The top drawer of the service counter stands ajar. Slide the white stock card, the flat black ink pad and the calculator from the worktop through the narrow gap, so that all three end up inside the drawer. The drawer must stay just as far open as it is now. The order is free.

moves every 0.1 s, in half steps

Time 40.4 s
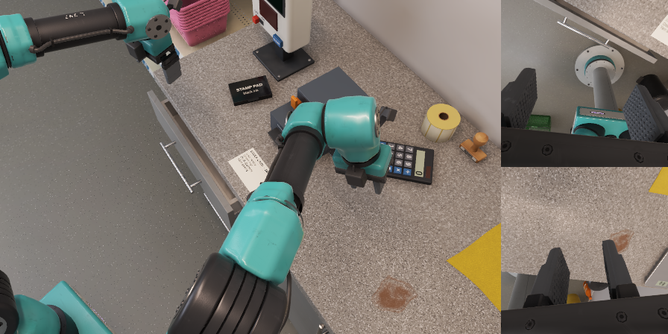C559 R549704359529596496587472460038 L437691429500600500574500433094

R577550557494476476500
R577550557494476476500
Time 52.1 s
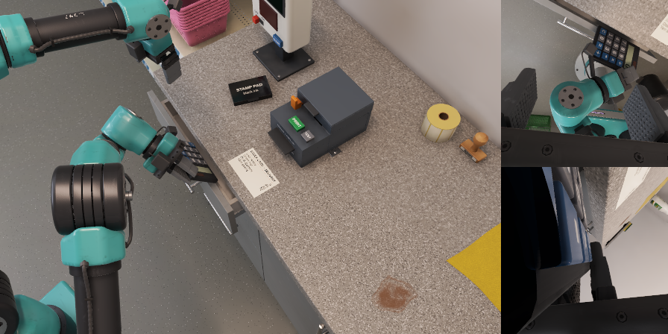C559 R451742387575554461567439542014 L437691429500600500574500433094

R514518508
R514522508
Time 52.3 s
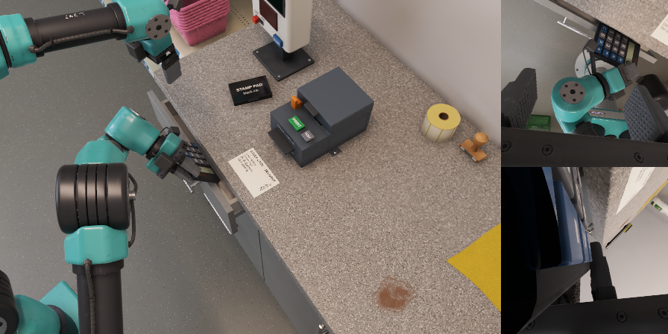C559 R453744388574554461567439542014 L437691429500600500574500433094

R514526510
R518530512
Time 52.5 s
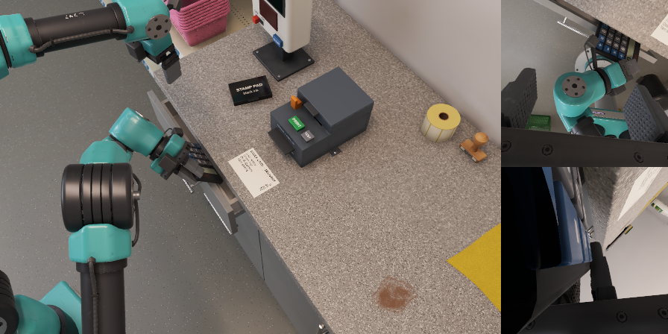C559 R454747389575554461567439542014 L437691429500600500574500433094

R522534514
R520528512
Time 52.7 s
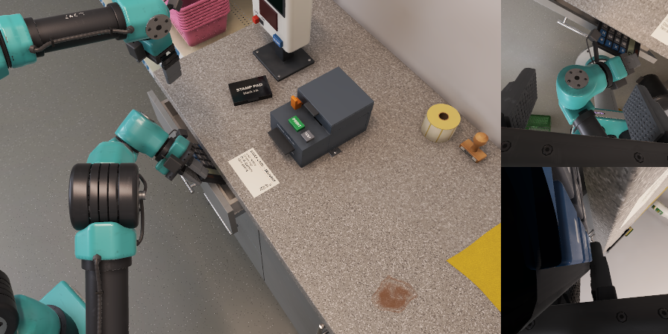C559 R457751390574554461567439542014 L437691429500600500574500433094

R516524510
R508512506
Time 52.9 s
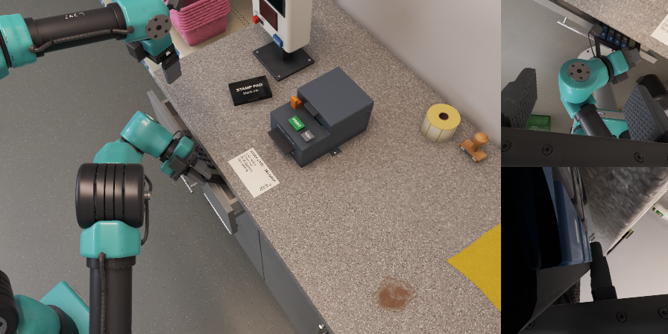C559 R458753392575554461567439542014 L437691429500600500574500433094

hold
hold
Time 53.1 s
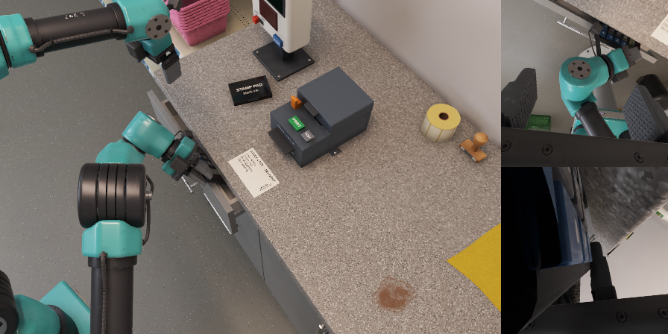C559 R459754392575554461567439542014 L437691429500600500574500433094

R500500500500500500510
R500500500500502500507
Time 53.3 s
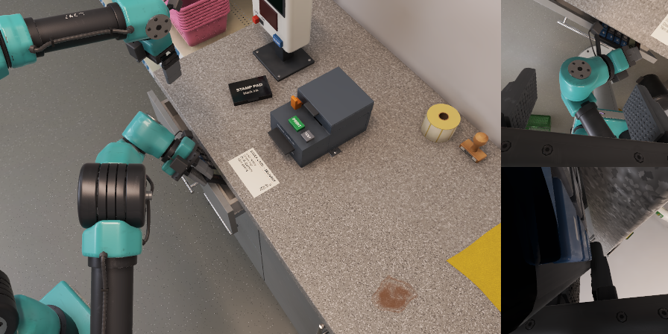C559 R459754392575554461567439542019 L437691429500600500574500433094

hold
R500500500500500500500
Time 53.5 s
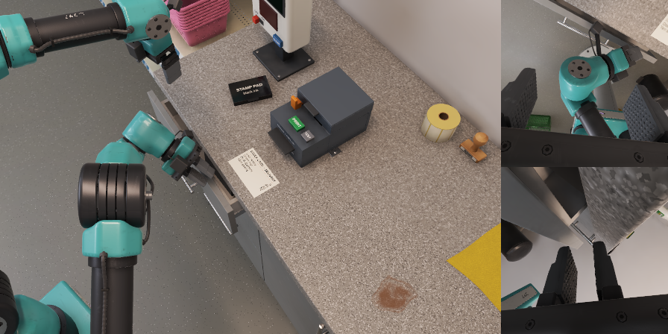C559 R459754392574554460567439542021 L437691429500600500574500433094

hold
hold
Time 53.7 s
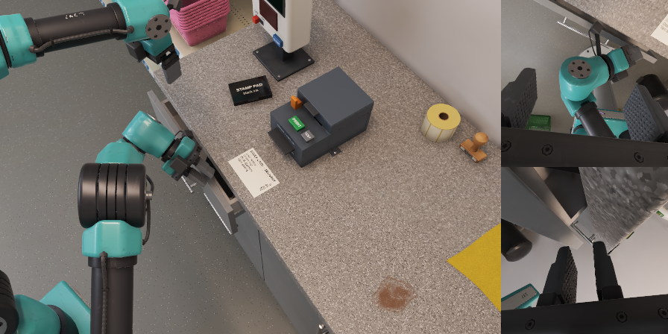C559 R459754392574554460567439542021 L437691429500600500574500433094

hold
hold
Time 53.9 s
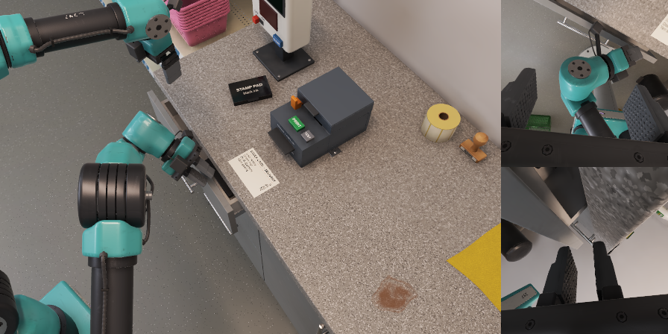C559 R459754392574554461567439542021 L437691429500600500574500433094

hold
R490482494500500500513
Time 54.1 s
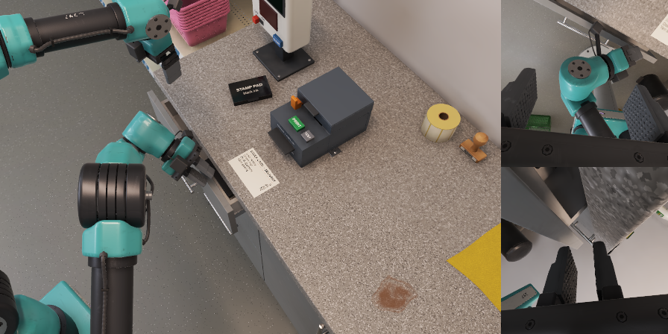C559 R459754392574554461567439542021 L437691429500600500574500433094

R484464488
R498456488504496504500
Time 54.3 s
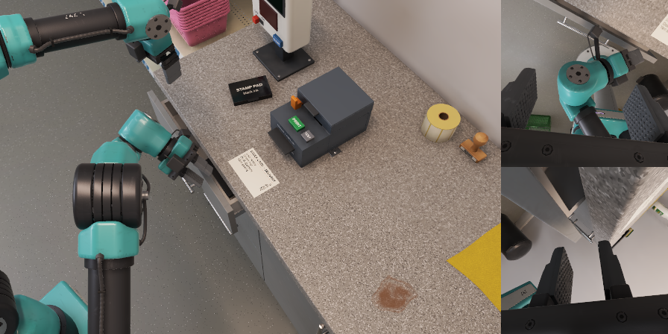C559 R457750391574554461567439542034 L437691429500600500574500433094

R522458492510490508500
R554468499516484514500
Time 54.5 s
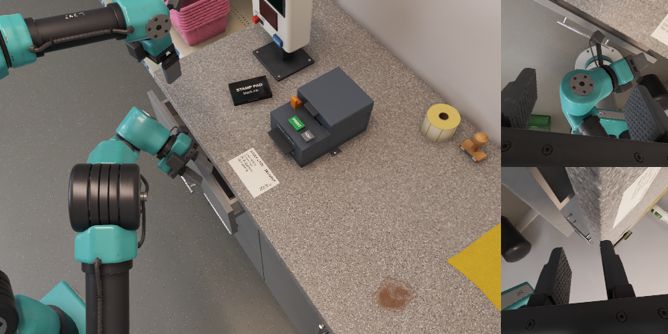C559 R459746390574557465567439542034 L437691429500600500574500433094

R580478507520482518500
R590484508522480520500
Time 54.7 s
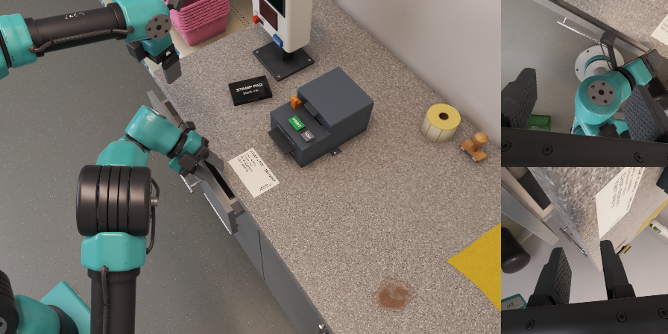C559 R468743390572565475568440542034 L437691429500600500574500433094

R590484510522478520500
R592484510522478518500
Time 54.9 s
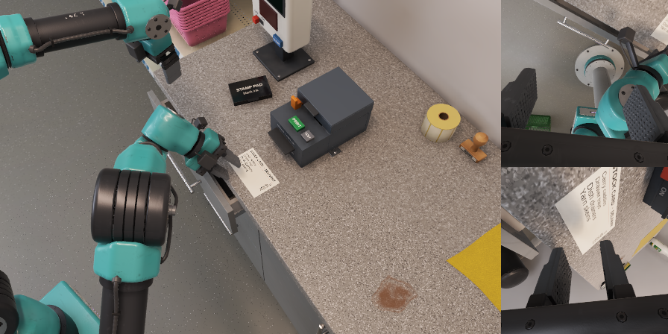C559 R478741392569572487569442543034 L437691429500600500574500433094

R588486510522480518500
R576486507518484516500
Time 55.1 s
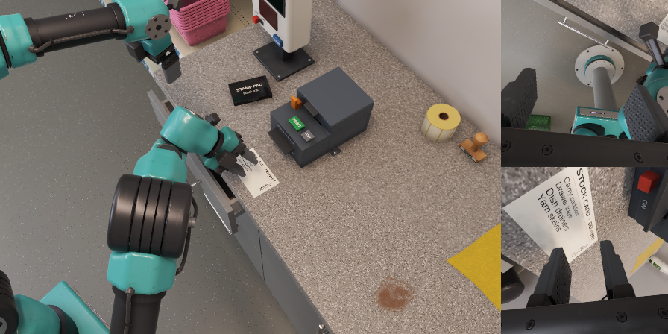C559 R488740393564577498570443544034 L437691429500600500574500433094

R556490505514488512500
R530494503508492506500
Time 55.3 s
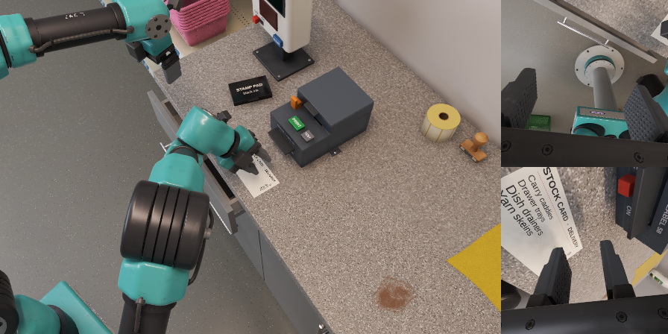C559 R494738394560580505570444544034 L437691429501600500574500433094

hold
hold
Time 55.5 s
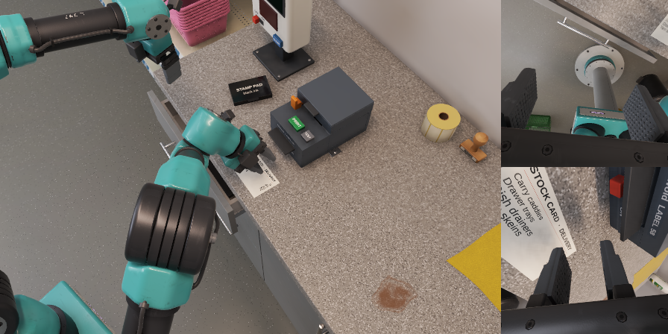C559 R495738394560580507570444544034 L437691429500600500574500433094

hold
R500516500 L514518510502506496500
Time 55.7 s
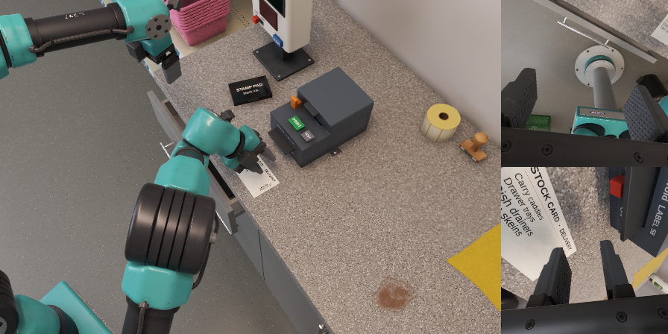C559 R495738394560580507570444544034 L437691430501600501574500433094

R500530500 L532540523506514490500
R500536498 L547560533510520484500
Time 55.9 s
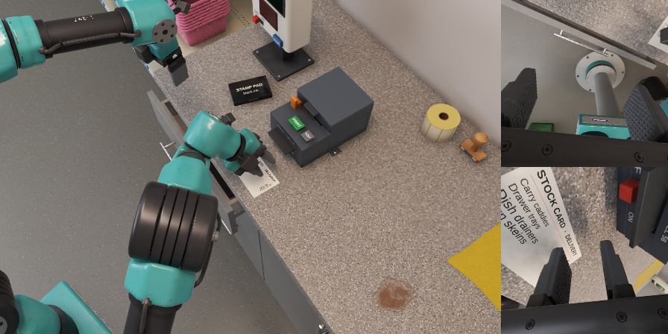C559 R495742394560580507570444544034 L442697433506600503569498428094

R498528498 L553566537512522482500
R500522500 L557572541512524482500
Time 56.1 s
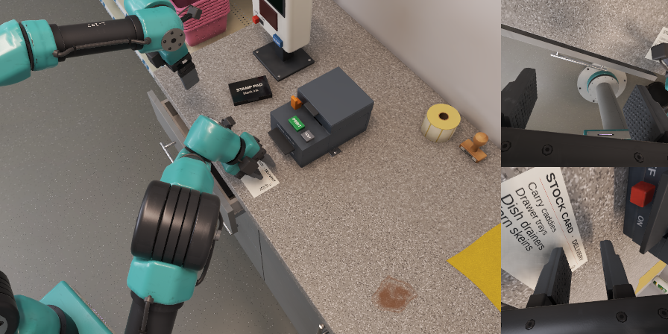C559 R495745393560580507570444544034 L448704437513599506563497422094

R498514500 L559572543512526480500
R490508492 L561572543512526480500
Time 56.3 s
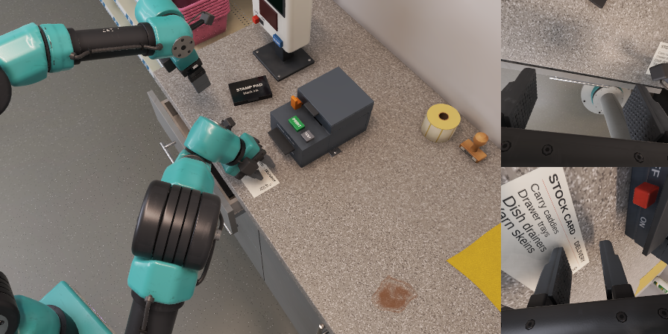C559 R495745393560580507570444544033 L454712442521597509554496416094

R478508482 L559570541512524480500
R463508471 L559570539512524480500
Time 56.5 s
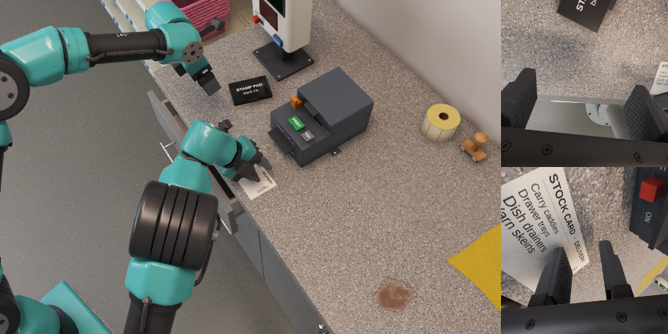C559 R492745391560579507570443544032 L461720446528595511546496411094

R455508465 L559572541512524478500
R457508469 L561574541512526478500
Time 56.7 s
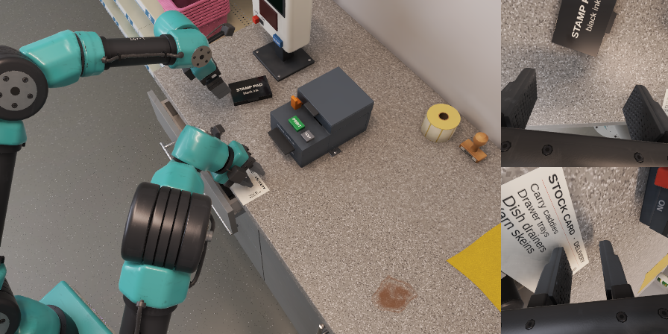C559 R487745388560579508570443544033 L467728451537592512537497407094

R468506477 L559568541512524480500
R482498484 L549558535510520484500
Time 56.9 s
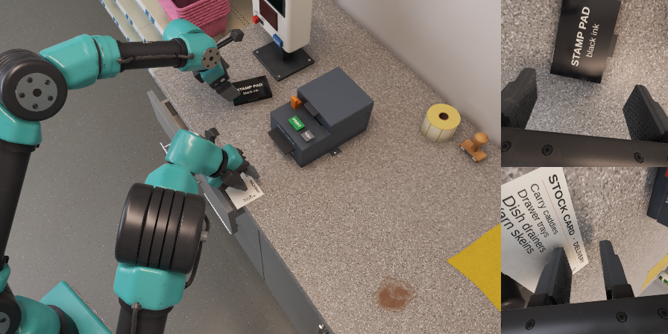C559 R485745386560580507570443544034 L473735455544589512528499404094

R490490492 L536544525508516488500
R478486492504500494500 L520524514504508492500
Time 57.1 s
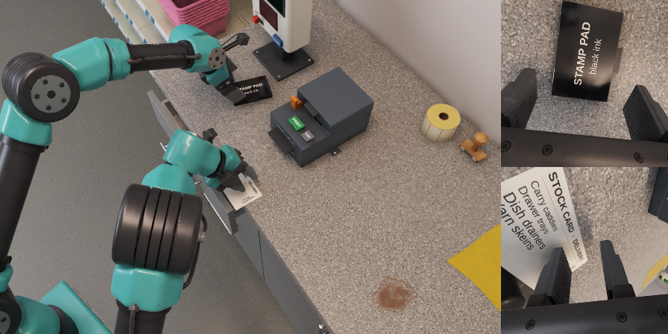C559 R484744385561579507569443544034 L477740457548587511523500403094

R460486487512500484500
R448494481516500476500
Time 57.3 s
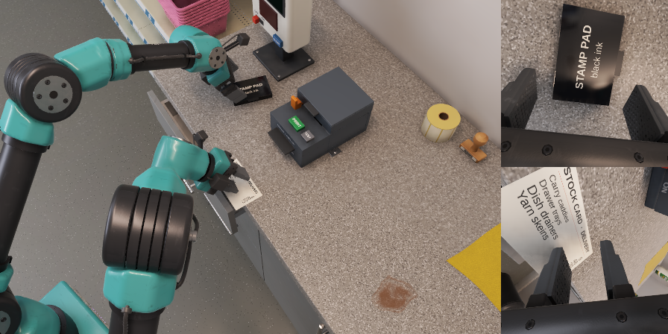C559 R478743383566574511565436540034 L477740457549587511523500403094

R444502479515500472500 L500500500
R450506483515500472500
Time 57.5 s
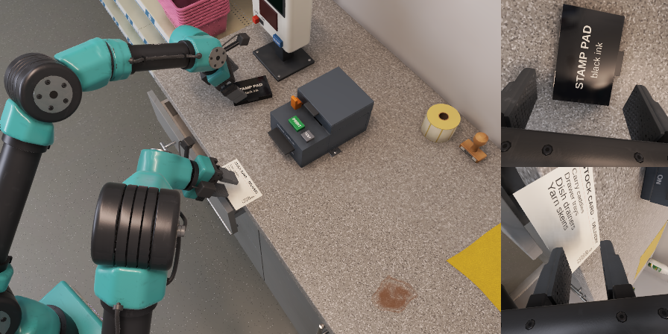C559 R472743381574565516557426536034 L477740457549587511523500403094

R462508487517500472500
R478510492519500470500
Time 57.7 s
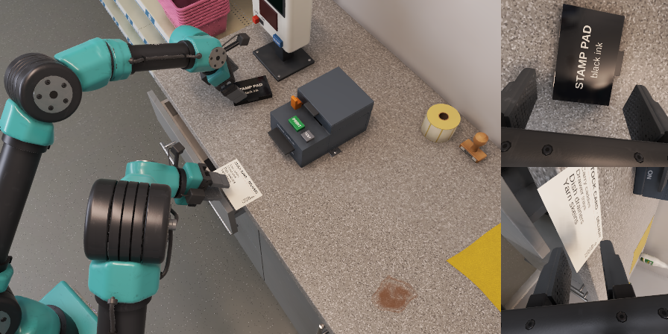C559 R468744379581556520549418531034 L477740457549587511523500403094

R490514494517500470500
R494516496517500472500
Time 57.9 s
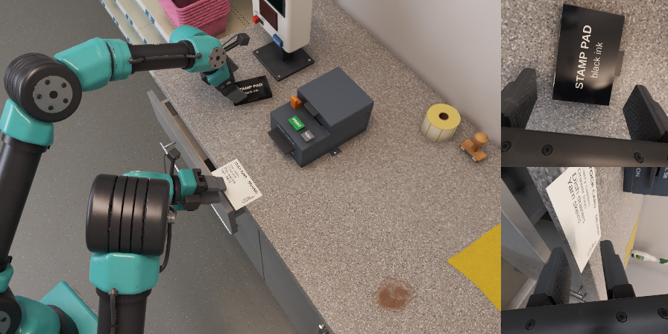C559 R468746379586544524539411525034 L477740457549587511523500403094

R494514498517500472500
R496512498516500476500
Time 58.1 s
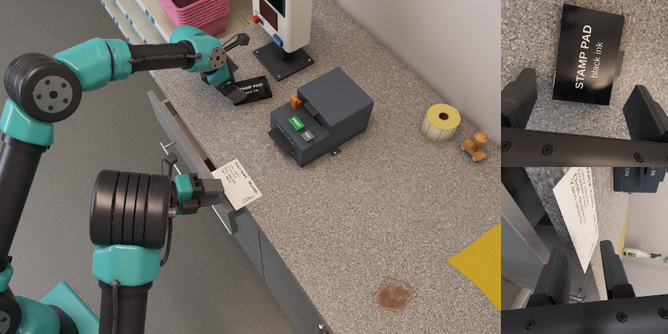C559 R467747379590534526530406518034 L477740457549587511523500403094

R498510498512498482500
R500506500506498490500
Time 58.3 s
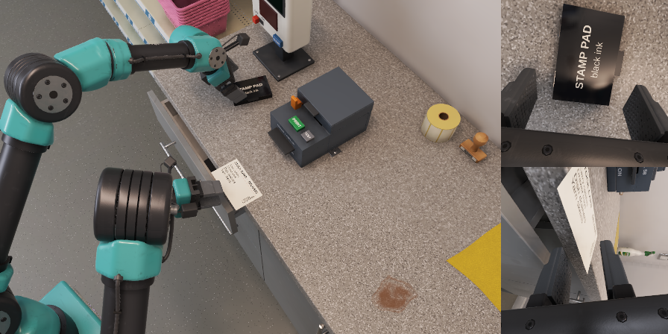C559 R467748378592527528524404515034 L477740457549587511523500403094

R500502500
hold
hold
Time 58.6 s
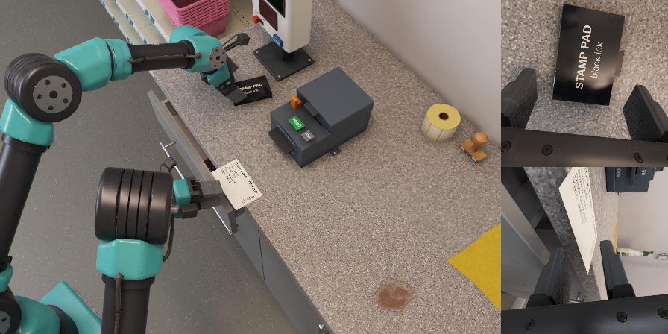C559 R467748379592527528523404515034 L477740457549587511523500403094

R506502504504502492483 L500508500500500500494
R512504508510502484500 L500518500
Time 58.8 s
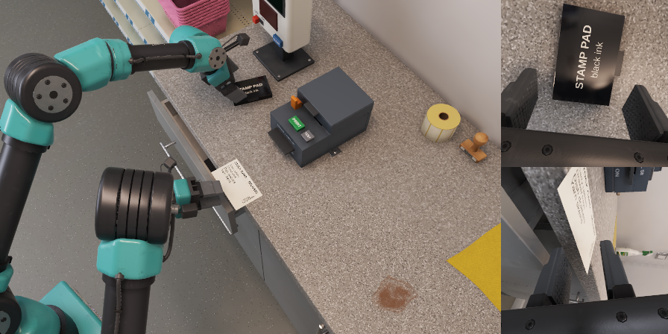C559 R467748379593524528521403513034 L477740457549587511523500403088

R516506512514500480500 L500528500
R518506514516498476500 L500530498500498500500
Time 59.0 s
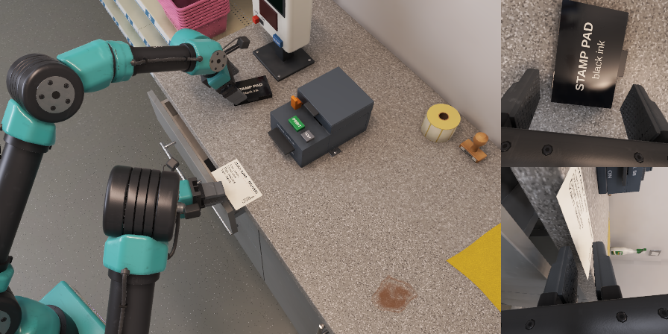C559 R469749380594516529514401508017 L477743457549587511523500403088

R518506512514500476500 L500528498
R514504508512500482500 L502520500
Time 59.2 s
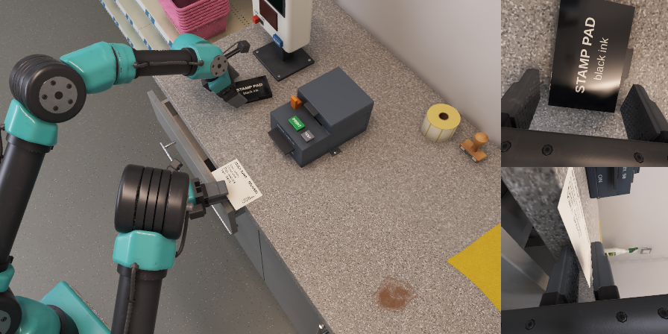C559 R471750381595505530505400503017 L477747457549587512524500403088

R508502504506500490500 L500512500
hold
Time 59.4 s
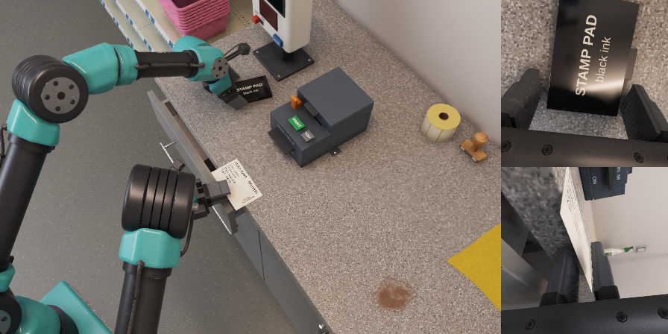C559 R472750382596501530501400500017 L477748457548587512524500403088

hold
hold
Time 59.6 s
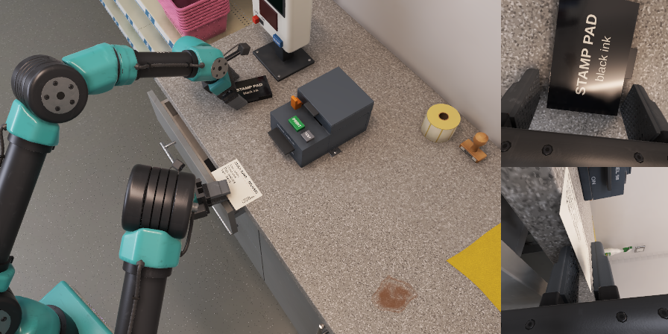C559 R472750382596500530500400500017 L477748457549587512524500403088

R500500500500500500483 L502500500500498500467
hold
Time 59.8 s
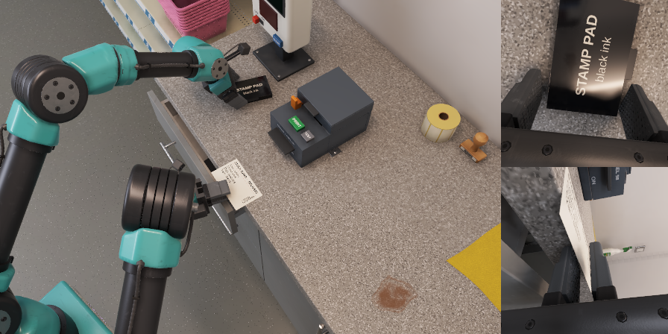C559 R472750382596500530500400500010 L477748457548587512525500403080

hold
hold
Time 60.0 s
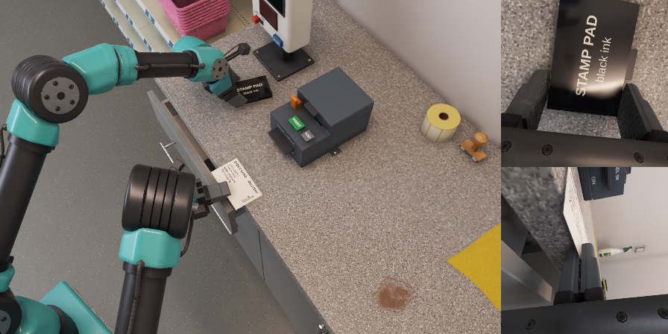C559 R472750382596500530500400500000 L477748457548587512525500403074

hold
hold
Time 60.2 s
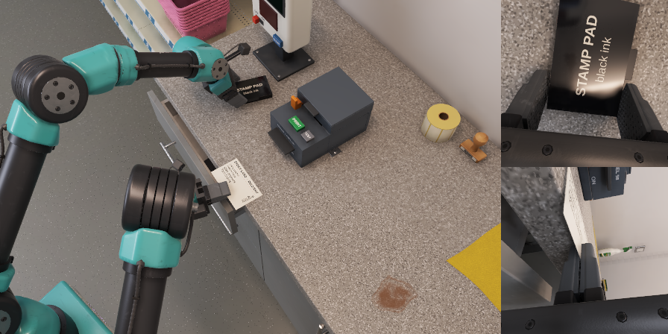C559 R472750382596500530500400500000 L477748457548587512525500403074

R500488500 L498486500
R498476500 L494472498500500502500
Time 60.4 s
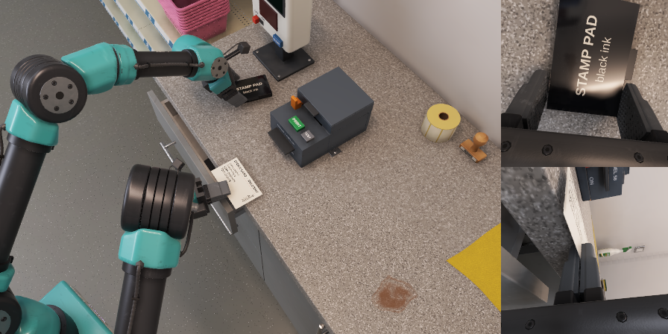C559 R472748382596500530500400500000 L477746457548587512525500403074

R490470502498500504500 L476464490498498508500
R482470502494500510500 L454466483494496514500
